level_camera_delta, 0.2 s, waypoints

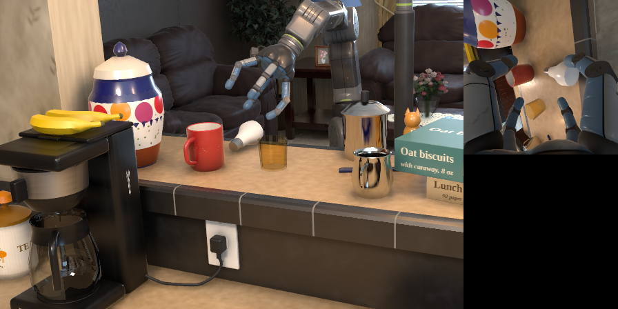R 24 342 1639, -64 68 -36, 77 61 -19, 103, tips 0 -60 147, 60 0 147, 0 60 147, -60 0 147. Camera 456, -2 28 96, 100 6 0

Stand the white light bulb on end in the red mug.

R493523497500501501499t500500500i500500500m500500500r500500500
